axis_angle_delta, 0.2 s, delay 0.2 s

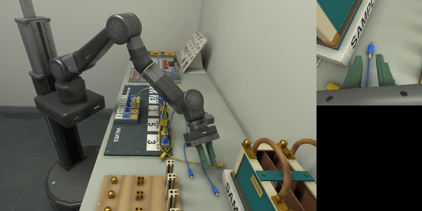R 860 -27 74, 60 -36 -71, -52 -86 0, 21. Camera 946 -493 570, -46 71 -53, 82 57 4

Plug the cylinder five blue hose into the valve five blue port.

position: 1.0 -0.7 -2.3; rotation: -0.95 -0.29 0.08 0.7; gripper: 2.4
